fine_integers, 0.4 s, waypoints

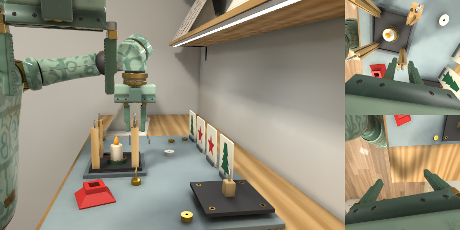R 362 -301 292, -1 1 -100, 98 18 -1, 110. L 466 74 146, 0 0 -100, 100 -1 0, 30. Base. Camera 447 -678 322, 16 97 -18, 99 -16 2
36212,-30078,29242,-20081,-24020,-27,11000,46610,7394,14636,22326,22074,-46,3025,0,0,0

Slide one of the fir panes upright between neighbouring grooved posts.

36204,-30085,29239,-20080,-24020,-30,11000,47544,10453,19706,22770,22710,1206,2622,0,-19,-1
